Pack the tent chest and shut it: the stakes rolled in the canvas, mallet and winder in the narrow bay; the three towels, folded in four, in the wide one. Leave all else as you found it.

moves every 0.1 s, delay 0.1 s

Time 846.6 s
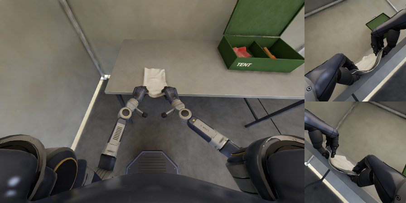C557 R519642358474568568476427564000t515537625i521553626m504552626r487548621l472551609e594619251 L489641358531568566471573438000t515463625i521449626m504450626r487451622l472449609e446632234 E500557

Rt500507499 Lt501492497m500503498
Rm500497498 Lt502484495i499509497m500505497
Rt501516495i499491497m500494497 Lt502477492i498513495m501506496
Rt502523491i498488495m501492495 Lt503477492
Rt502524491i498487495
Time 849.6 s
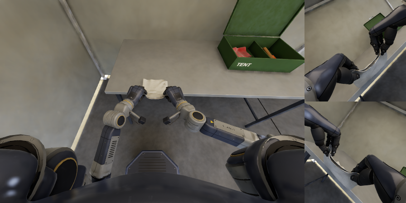C557 R518618336477576560472436571000t515538625i521551626m504550626r487547621l472549609e611599260 L487618336527577558467564431000t515461625i521448626m504450626r487453622l472451609e446630222 E500557

L499498498
hold
R499499499
L499499499500500499500
hold
hold
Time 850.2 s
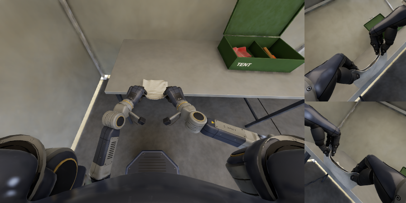C557 R518618336477577560472436571000t515538625i521551626m504550626r487547621l472549609e612599259 L487617336527577558468564431000t515461625i521448626m504450626r487453622l472451609e446630222 E500557

R500498503498500500500 L500498503499500500500
R500495506497500500500 L500496506497500500500
R501494510496500500500 L500494510496500501500
R501494512495500500500 L500493512495500501500
R500494514493500500500 L500493514493500500500
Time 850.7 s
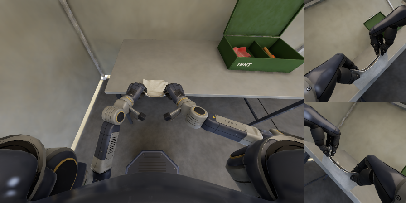C557 R519616339477580556472439575000t515538625i521551626m504550626r487547621l472549609e612596264 L488616339527579555467561428000t515461625i521448626m504450626r487453622l472451609e446631228 E500557

R500494515492500500500 L500494515492500500500
R500495515492500501500 L500496515492500500500
R500497515491500501500 L500498515491500500500
R501499516489500500500 L500499516489500501500
R501500518488500500500 L500500518487500501500
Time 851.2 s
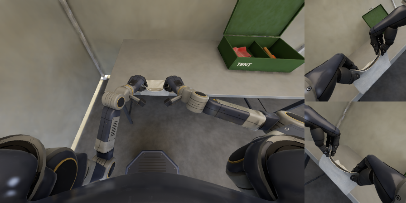C557 R519614348476589540473454585000t515538625i521551626m504550626r487547621l472549609e613582278 L488614348526588539467546418000t515461625i521448626m504450626r487453622l472451609e444632253 E500557

R500502519487500500500e495464525 L500501519486500501500
R500503518486500500500 L500502518486500501500
R501503517486501501500 L500504517487500500500
R501505515487500501500 L500505515488500500500
R500507514488500500500 L500507514488500500500
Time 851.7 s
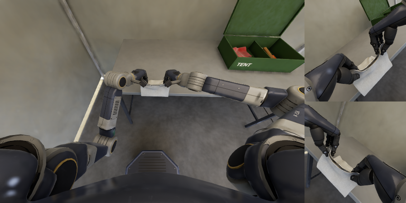C557 R519617357475596516473477594000t515538625i521551626m504550626r487547621l472549609e610564289 L488617357526595515467523409000t515461625i521448626m504450626r487453622l472451609e444626273 E500557

R501510514489500500500 L500510514489500501500
R501512514490500501500 L500512514489500501500
R501513513490500501500e488492513 L500512513490500500500
R500512512491500500500 L500512512491500500500
R500511511492501500500 L500512511492500500500
